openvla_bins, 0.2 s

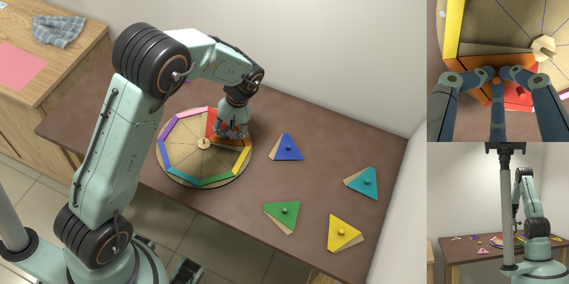R 43 -26 1180, -12 56 82, -78 -56 27, 9, tips 0 -14 146, 10 5 146, -11 6 146. Base. Camera 1025, 0 -54 -84

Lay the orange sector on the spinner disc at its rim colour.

129 128 130 129 130 127 0 128 128 128 128 128 128 128 128 128 128 128 128
